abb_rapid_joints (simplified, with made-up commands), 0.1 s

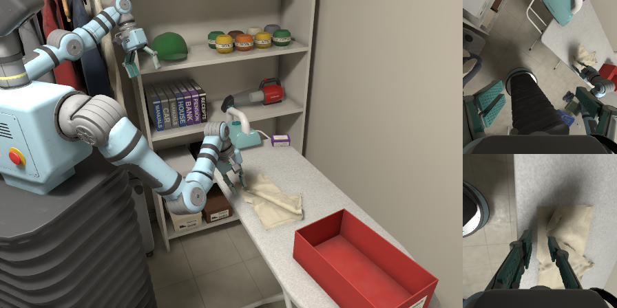R joints 15 28 104 18 -105 -46, 405 -381 918, 21 -19 -96, 72 -64 28, 30. L joints 100 -13 16 25 -114 15, 520 17 1235, -8 -34 -94, -12 -93 35, 120. Torso joints 428. Camera -481 -766 1624, 78 36 -52, 40 -92 -3
T_ROB_R: MoveAbsJ [14.7,28.2,103.5,17.8,-105.2,-45.8], v10, fine, tool0;
T_ROB_R: g_MoveTo 30.4;
T_ROB_L: MoveAbsJ [99.6,-12.6,16.4,25.1,-114.1,15.3], v10, fine, tool0;
T_ROB_L: g_MoveTo 120.0;
Set_torso [428.4];

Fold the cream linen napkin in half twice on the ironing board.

T_ROB_R: MoveAbsJ [15.7,29.7,106.7,20.0,-108.7,-44.3], v150, fine, tool0;
T_ROB_R: g_MoveTo 45.4;
T_ROB_L: MoveAbsJ [101.1,-12.6,13.1,25.1,-112.3,14.5], v150, fine, tool0;
